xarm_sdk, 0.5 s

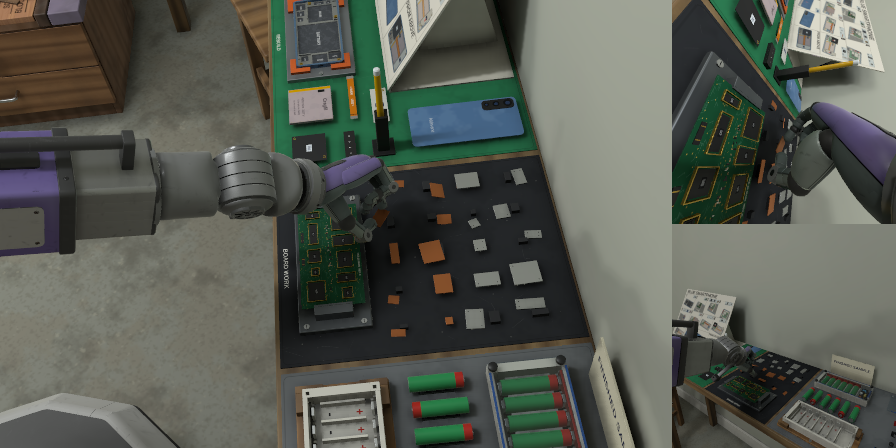R 719 6 41, 47 -40 -79, 67 74 3, 4, tips 18 30 104, 18 65 105, 7 33 78, -8 29 70, -18 31 63. Base. Camera 553 -608 908, 10 58 -81, 95 -30 -10
arm.set_servo_cartesian([719.4, 6.4, 41.0, 178.0, 37.7, 136.3])
arm.set_gripper_position(33)
arm.move_thumb(18.1, 30.2, 104.1)
arm.move_index(18.2, 64.5, 105.3)
arm.move_middle(6.6, 33.0, 78.0)
arm.move_ring(-8.2, 29.5, 70.2)
arm.move_little(-17.6, 30.9, 62.7)
base.move(0.0, 0.0, 0.0)

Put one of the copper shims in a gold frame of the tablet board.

arm.set_servo_cartesian([695.1, 4.2, 41.2, 177.6, 37.9, 115.1])
arm.set_gripper_position(0)
arm.move_thumb(18.1, 32.9, 102.7)
arm.move_index(19.2, 59.5, 103.3)
arm.move_middle(6.5, 32.9, 77.8)
arm.move_ring(-8.3, 29.4, 68.8)
arm.move_little(-17.0, 31.2, 63.5)
base.move(0.2, 0.0, 0.0)
